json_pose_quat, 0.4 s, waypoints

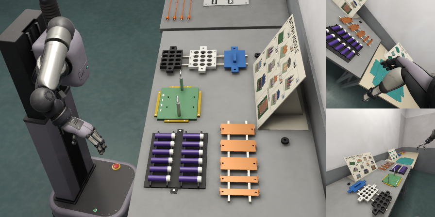R 380 -474 298, 0 0 -100, 100 0 0, 81, tips 13 -10 103, 18 89 104, 3 90 105, -11 90 102. Base. Camera 955 -1273 1263, -28 69 -67, 95 29 -9
{"arm": {"position": [0.380, -0.474, 0.298], "rotation": [0.000, -0.707, -0.707, -0.001], "gripper": 0.081, "thumb": [0.013, -0.010, 0.103], "index": [0.018, 0.089, 0.104], "middle": [0.003, 0.090, 0.105], "ring": [-0.011, 0.090, 0.102]}, "base": [0.000, 0.000, 0.000]}

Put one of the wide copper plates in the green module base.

{"arm": {"position": [0.382, -0.474, 0.298], "rotation": [0.000, -0.707, -0.707, 0.000]}, "base": [0.067, -0.085, 0.129]}
